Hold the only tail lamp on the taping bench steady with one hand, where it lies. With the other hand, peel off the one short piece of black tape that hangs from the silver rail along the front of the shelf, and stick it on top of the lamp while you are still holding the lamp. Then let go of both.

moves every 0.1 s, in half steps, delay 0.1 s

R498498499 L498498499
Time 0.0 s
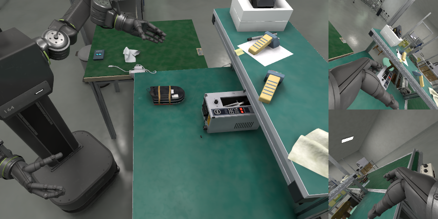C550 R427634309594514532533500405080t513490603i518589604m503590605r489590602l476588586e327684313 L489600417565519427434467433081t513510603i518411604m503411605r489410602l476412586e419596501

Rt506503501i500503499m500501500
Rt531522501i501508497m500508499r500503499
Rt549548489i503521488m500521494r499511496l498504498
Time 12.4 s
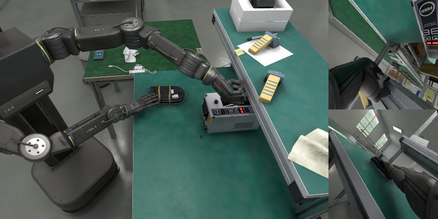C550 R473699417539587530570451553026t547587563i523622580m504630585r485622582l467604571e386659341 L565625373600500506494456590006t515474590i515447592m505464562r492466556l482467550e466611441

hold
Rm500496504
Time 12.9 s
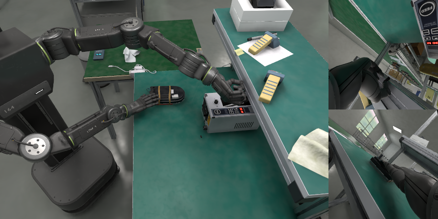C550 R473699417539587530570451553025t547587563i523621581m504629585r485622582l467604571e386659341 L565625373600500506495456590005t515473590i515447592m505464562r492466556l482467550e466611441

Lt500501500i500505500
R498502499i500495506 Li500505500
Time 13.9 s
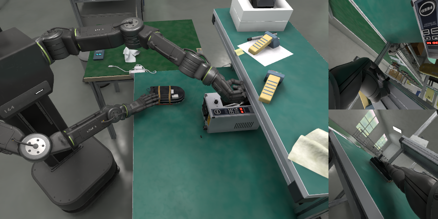C550 R473698417539587530569451552024t547587563i522620582m504628586r485622582l467604571e386659341 L565625373600500506494456590000t514472590i516456591m505464560r492466554l482467548e466611441

Lr500500498l500500498
hold
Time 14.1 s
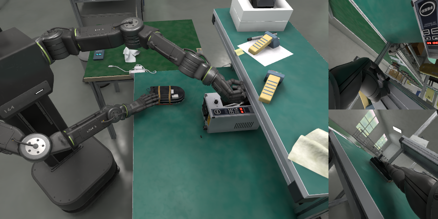C550 R473698417539587530569451552024t547587563i522620582m504628586r485622582l467604571e386659341 L565625373600500506494456590000t514472590i516456591m506464558r492466552l483466547e466611441

Rm500497504 Lm500500497r500500498l500500498
hold
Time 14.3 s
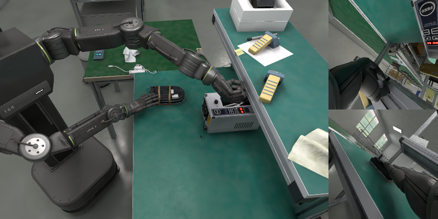C550 R473698417539587530570451553024t547587563i522620582m504628586r485622582l467604571e386659341 L565625373600500506494456590000t514472590i516456591m506464557r492466551l482467546e466611441

Ri501496504 Lr500500498l500500498
Lm500499498r500499498l500500498
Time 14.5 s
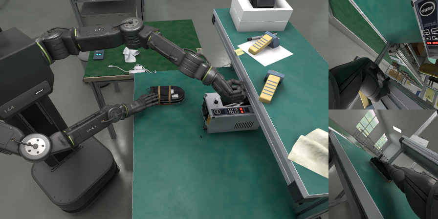C550 R473698417539587530570451553024t547587563i522620582m504629586r485622582l467604571e386659341 L565625373600500506494456590000t514472590i516456591m506464555r492466550l482466545e466611441

Rm500496504 L490500499
L477498500
Ri500497504 L458500503498498501500
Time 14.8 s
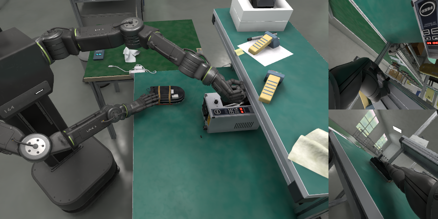C550 R473698417539587530570451552024t547587563i523620582m504629586r485622582l467604571e386659341 L565625373600500506494456590000t515472590i516456592m506463554r492466548l482466544e466611441

Rm500497502 L438498508494494507500i501505496m500499499r499499499l500499499
L421500518485486517500
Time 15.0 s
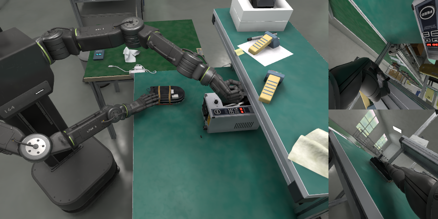C550 R473698417539587530570451553024t547587563i523620582m504629586r485622582l467604571e386659341 L562625373600500507494457590000t515471591i516456592m506463553r492465548l482466543e466611444

Ri500496504 L405504528475476530500
Ri500495505m500496504 L397512542466468542500
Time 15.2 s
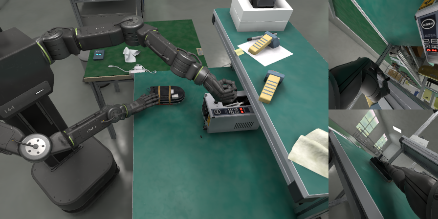C550 R473698417539587530570451553024t547587563i523621582m504628586r485622582l467604571e386659341 L557625374599504509493459591000t515472591i516456591m506462553r491465548l482466543e465612449

L394520554462464550500
Ri500497503 L397528567459462551500
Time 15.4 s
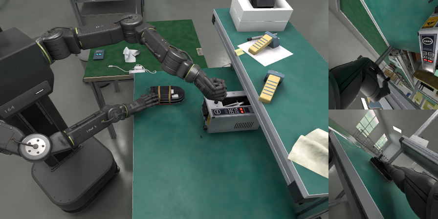C550 R473698417539587530570451553024t547587563i522620582m504628585r485622582l467604571e386659341 L548626378597516517489467594000t515472591i516456590m506462552r491465547l482465543e464613454

L398534576459462551500i500504499r500499499
Rm500496504 L403542583459460551500
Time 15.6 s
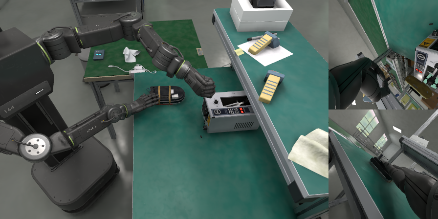C550 R473698417539587530570451553024t547587563i522620582m504628586r485622582l467604571e386659341 L540629383592532524484476596000t515472591i516457590m506462552r491465547l482465543e462613460

L405548588459460551500
L411556592459462551500
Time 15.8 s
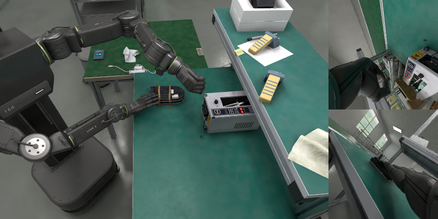C550 R473698417539587530570451553024t547587563i522620581m504628586r485622582l467604571e386659341 L531633390583547528476485596000t515472591i516457590m506462552r491464547l482465542e459614467

L415562597459462551500
L421566599459462551500
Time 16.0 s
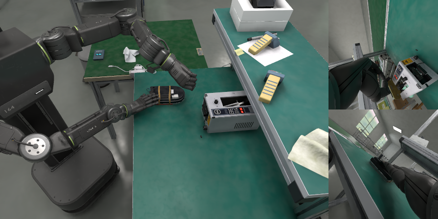C550 R473698417539587530570451553024t547587563i522620582m504628586r485622582l467604571e386659341 L524638398572562530467492594000t515472591i516456591m506462552r491464547l482465542e456615474

L427572598459462553500
L433576594459462553500t501492496
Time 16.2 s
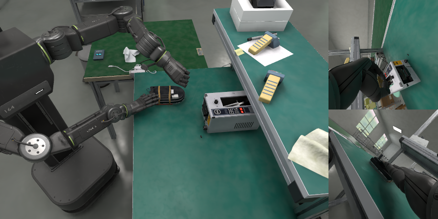C550 R473698417539587530570451553024t547587563i522620582m504628586r485622582l467604571e386659341 L517644406559575529458498591000t515472591i516456591m506462552r491464547l482465542e450617482

Rm500497505 L440580591459462553500
Re503496503 L448582585459460553500e430512560
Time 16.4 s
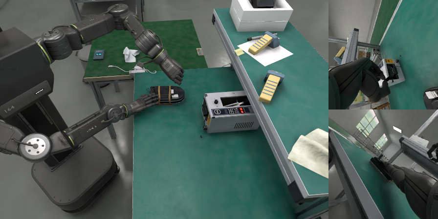C550 R473698417539587530570451553024t547587563i522620582m504628586r485622582l467604571e386659341 L511650414544586525449502586000t515472591i516456591m506462552r491464547l482465542e444617488

Ri501497503m500497504 L454584579459460551500
L463586567463464546500
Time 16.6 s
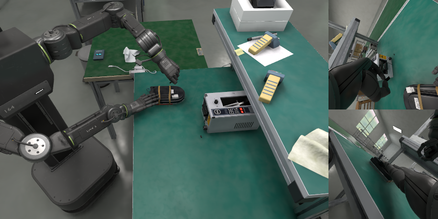C550 R473698417539587530570451553025t547587563i522620581m504629586r485622582l467604571e386659341 L506658421528594518439503579000t515472591i516456592m506462552r491464547l482465542e438618494

L470590556469472539500
Rm500498502 L478586542478480527500
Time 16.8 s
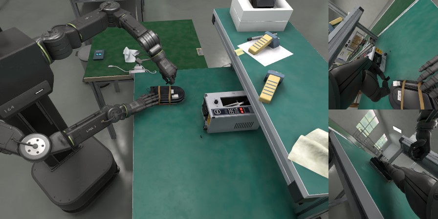C550 R473698417539587530569451552024t547587563i523620582m504628587r485622582l467604571e386659340 L502665427513599509430502572000t515471591i516456592m506462552r491464547l482465542e433619498

L484582529
Ri500498502 L489562516
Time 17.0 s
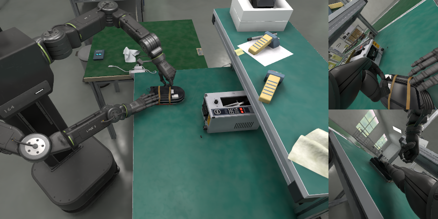C550 R473698417539587530569451552024t547587563i523620582m504628587r485622582l467604571e386659340 L499673431503600502425501567000t515471591i516456592m506462552r491464547l482465542e430619499

L494536507
Rm500499501
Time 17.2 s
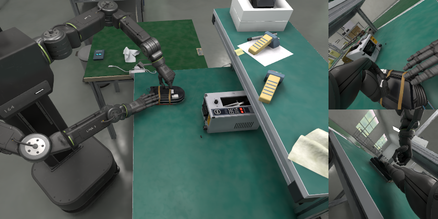C550 R473698417539587530569451552024t547587563i523620582m504628587r485622582l467604571e386659340 L498679433500600500424500565000t515471591i516456592m506462552r491464547l482465542e430619500

hold
hold
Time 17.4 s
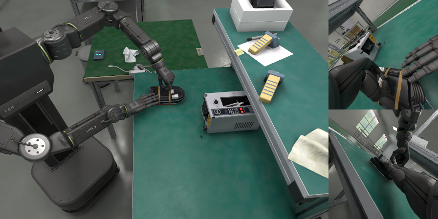C550 R473698417539587530569451552024t547587563i523620582m504628587r485622582l467604571e386659340 L498681433500600500424500565000t515471591i516456592m506462552r491464547l482465542e430619500

R498502499m500499500
Rm500499500
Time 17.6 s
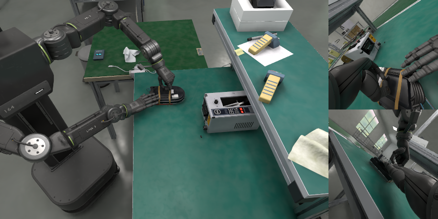C550 R473698417539587530569451552024t547587563i523620582m504628587r485622582l467604571e386659340 L498681433500600500424500565000t515471591i516456592m506462552r491464547l482465542e430619500

Rm500499500
R498504499m500499500 L501498498
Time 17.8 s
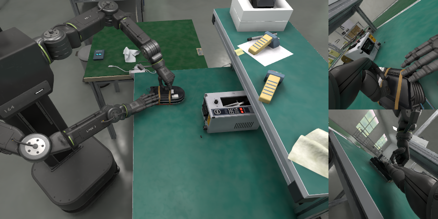C550 R473698417539587530569451552024t547587563i523620582m504628587r485622582l467604571e386659340 L498681433500600500424500565000t515471591i516455592m506462552r491464547l482465542e430619500

Rm500499499
Rm500500498
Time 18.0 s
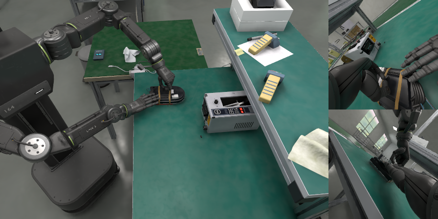C550 R473698417539587530569451553024t547587563i523620582m504628587r485622582l467604571e386659340 L498681433500600500424500565000t515471591i516455592m506462552r491464547l482465542e430619500

R498502499m500501497
Rm500501496 Lt500493496
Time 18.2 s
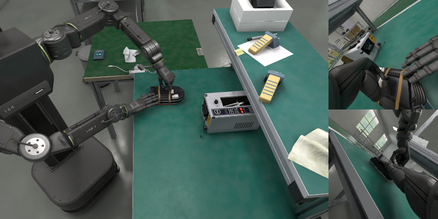C550 R473698416539587530569451553024t547587563i523620581m504629586r485622582l467604571e386659340 L498681433500600500424500565000t515471591i516455592m506462552r491464547l482465542e430619499

R498502501i499498503m500502496
Rm499502495 L498500501
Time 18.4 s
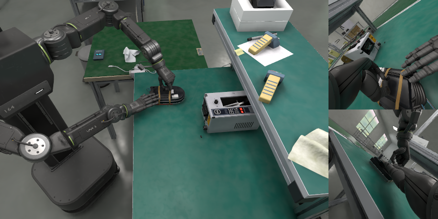C550 R473698416539587530570451553025t547587563i523620581m504630585r485622582l467604571e386659340 L499681433500600500424500565000t515471591i516455592m506462552r491464547l482465542e430619499

Rm500500499 L495502503
R498502499i500498503m500498503 L494506507
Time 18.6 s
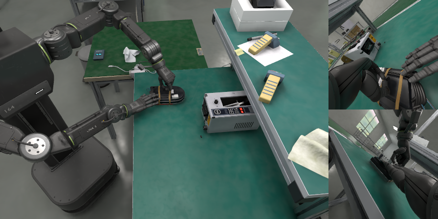C550 R473698417539587530570451553026t547587563i522621581m504631582r485622582l467604571e386659341 L499681433500600500424500565000t514471591i516455592m506462552r491464547l482465542e430619499

R498502499i500497503m500498504 L493508509
Rm500499502 L493510509498500499500
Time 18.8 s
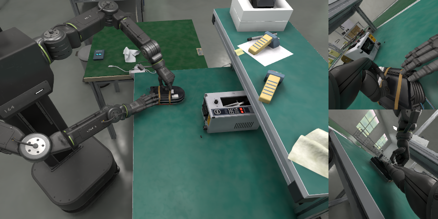C550 R473699416539587530570451553026t547587563i522622580m504630583r485622582l467604571e386659341 L498682433500600500424500565000t514471591i516455592m506462552r491464547l482465542e430619500

Ri499496504m500499502 L493510509
R498502499i500497503 L494512507
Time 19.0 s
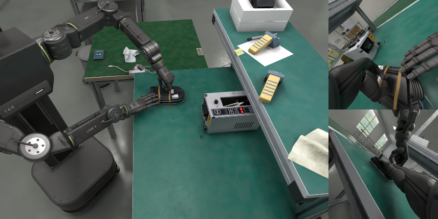C550 R473699416539587530570451553025t547587563i523621580m504630584r485622582l467604571e386659341 L498683434500600500424500565000t514471591i516455592m506462552r491464547l482465542e429619500

Ri500497504 L496512505
Rm500498502 L498512501
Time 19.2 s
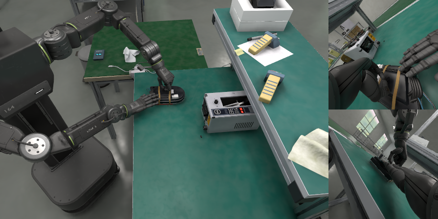C550 R473699417539587530570451553026t547587563i523621580m504630584r485622582l467604571e386659341 L497684435500600499424501565000t514471591i516455592m506462552r491464547l482465542e429619500

Ri499496505m500498503 L498512499
R498502501 L498514499
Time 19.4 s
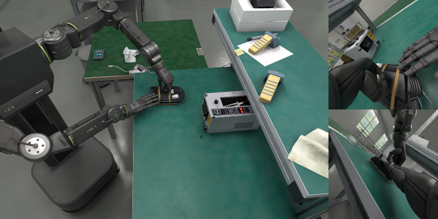C550 R473699416539587530570451553026t547587563i523622580m504630584r485622582l467604571e386659341 L498685435500600499424501565000t514471591i516455592m506462552r491464547l482465542e429619500

Ri499495505 L498514499
Rm500497503 L498512499
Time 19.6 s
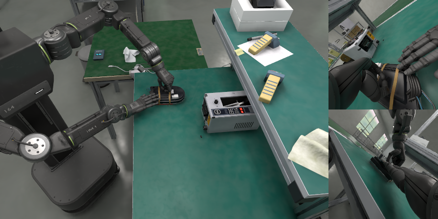C550 R473699416539587530569451553026t547587563i522621581m504630585r485622582l467604571e386659341 L498686435501600499424501565000t514471591i516455592m506462552r491464547l482465542e429619500

Ri500496504m500496505 L498498499
Rm500496504
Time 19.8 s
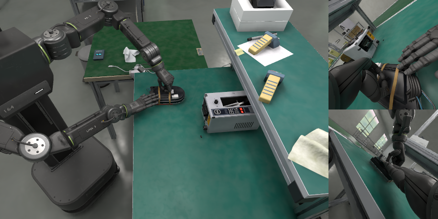C550 R473698417539587530569451553025t547587563i522621581m503630585r485622582l467604571e386659341 L498686435501600499424501565000t514471590i516455591m506462552r491464547l482465542e429619500

Rm500497502
Rm500495505
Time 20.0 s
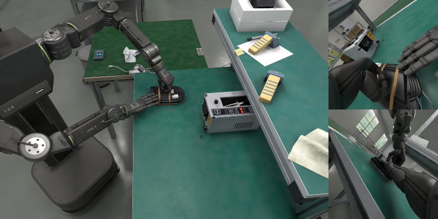C550 R473698417539587530569451553025t547587563i522621581m503629585r485622582l467604571e386659341 L498686435500600499424501565000t514471590i516455592m506462552r491464547l482465542e429619500

Ri500496504m500494505
Rm500498501
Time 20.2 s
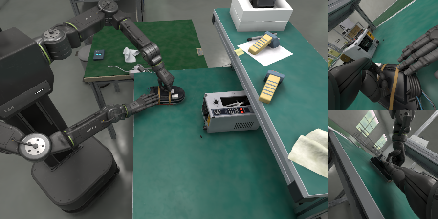C550 R473698417539587530569451552025t547587563i522620581m503629586r485622582l467604571e386659341 L498686435500600499424501565000t514471590i516455592m506462552r491464547l482465542e429619500

Lt501497499i501503499
Rm501499500 Lt500501500i500501500
R496504499m501498500 Li500499500
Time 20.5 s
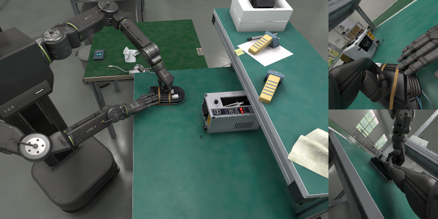C550 R473698417539587530569450552024t547587563i522620582m503629586r485622582l467604571e386659341 L498686435500600499424501565000t514471590i516455592m506462552r491464547l482465542e429619500

Ri500496504m501498500 Lt500502500i500498500
R498502499 Lt500503500i500496500
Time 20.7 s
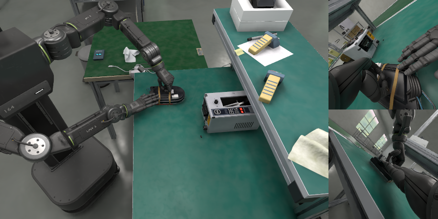C550 R473698417539587530569451552025t547587563i522620581m504629586r485622582l467604571e386659341 L498686435500600499424501565001t514472590i516456592m506462552r491464547l482465542e429619500

Rm500497501 Lt500504500i499496500
Ri500495505m500501498 Lt500504500i499494500
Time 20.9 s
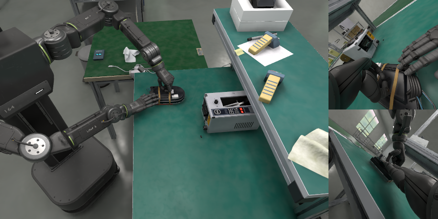C550 R473698417539587530570451552025t547587563i522621581m504629584r485622582l467604571e386659341 L498686435500600499424501565003t514473590i516454591m506462552r491464547l482465542e429619500

Lt500501500i499496500
Ri500495506m500498503 Li500498500
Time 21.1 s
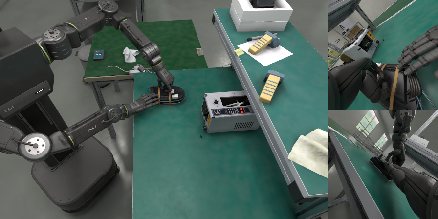C550 R473698417539587530570451553024t547587563i522620581m504628584r485622582l467604571e386659341 L498686435500600499424501565007t514475590i515451591m506462552r491464547l482465542e429619500

Ri500495506m500500501 Lt500499500
Rm500501501
Ri500496505m500500502 Li499498500m500501502r500500501l500500501
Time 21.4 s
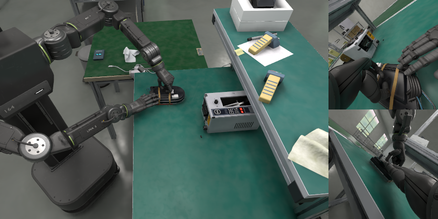C550 R473698417539587530570451553025t547587563i523621581m504629584r485622582l467604571e386659341 L498686435500600499424501565007t514475590i515449591m506462552r491464547l482465542e429619500

L498494499t500499500m500501506r500503503l500501502
L498488499i500498500m500502506r500502505l501502505
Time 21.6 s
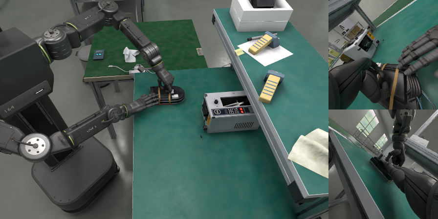C550 R473698417539587530570451553025t547587563i523621581m504630584r485622582l467604571e386659341 L498686435500600499424501565007t514475590i515449591m506462553r491464547l482465542e429619500

Ri500495506m500499501 L491484504503500503500m500501506r500500504
Ri500494506 L481486509511500511500m500500504r500500503
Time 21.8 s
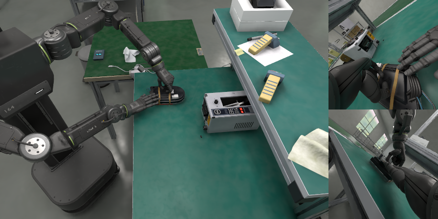C550 R473698417539587530570451553025t547587563i523621581m504630585r485622582l467604571e386659341 L498686435500600499424501565007t514474590i515447592m506463557r491466549l482466544e429619500

Ri500493507 L476492512513500514500m500500503
Rm499499501 L478500511m500500502r500500502l500500501
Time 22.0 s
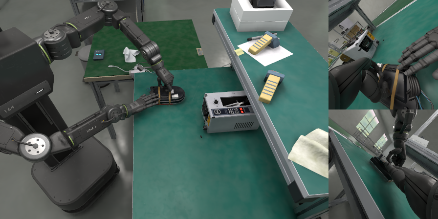C550 R473698417539587530570451553025t547587563i523621581m504630585r485622582l467604571e386659341 L497684435499600501424498565006t514474590i515447591m506464560r491465552l482467547e429618500

Ri500495504 L486504506r500500502l500500501
Ri500496504m499499501 L493508504l500500501
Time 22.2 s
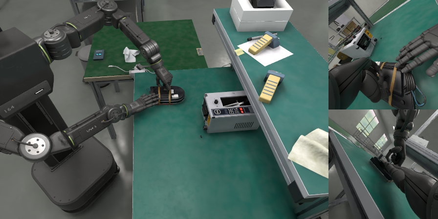C550 R473698417539587530569451553025t547587563i523620582m504629585r485622582l467604571e386659341 L494684436494600505424493565006t514474590i515447591m506464561r491466553l482467548e429618500

Rm500499502 L496510501m500500501r500500502l500500502
L498508499
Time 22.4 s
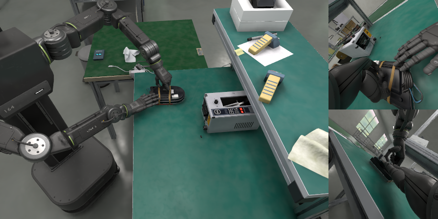C550 R473698417539587530570451553025t547587563i523620581m503629585r485622582l467604571e386659341 L494685437494600505424492565006t514474590i515447591m506464562r492466554l482467548e428618500

Rm500498502 L498506499
Rm500497503 Lr500501501
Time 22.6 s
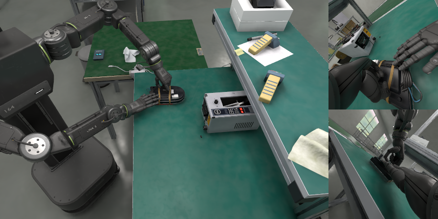C550 R473698417539587530570451553025t547587563i523621581m504630585r485622582l467604571e386659341 L494686437494600505424492565006t514474590i515447591m506464562r492466555l482467549e428618500

Rm500497503
Ri499495505m500498502 L498502499502500501500i499500501
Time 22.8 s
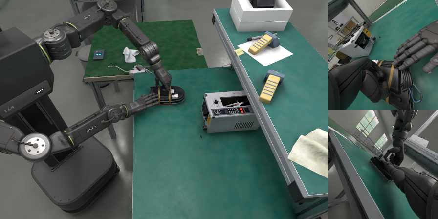C550 R473698417539587530570451553025t547587563i523621581m504629585r485622582l467604571e386659341 L494686437494600505424492565006t514474590i515447591m506464562r492466555l482467550e429618500

hold
Li499499502
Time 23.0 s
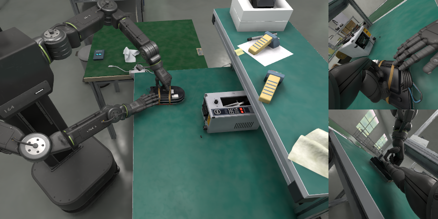C550 R473698417539587530570451553025t547587563i523621581m504629585r485622582l467604571e386659341 L494686437494600505424492565006t514474590i515448591m506464562r492467556l482467550e429618500

hold
L498502501
